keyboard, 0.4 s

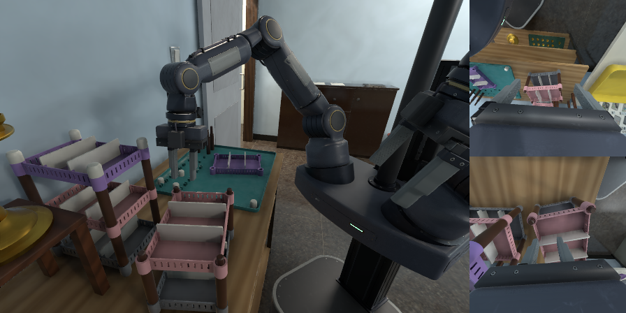R -125 278 474, -3 99 -16, 99 0 -16, 36. L 237 169 290, -39 91 12, -29 0 -96, 110. Base. Camera 1273, 0 43 90, 100 0 0

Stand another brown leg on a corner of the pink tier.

R> d25 r2 w117 k3 e12 j1
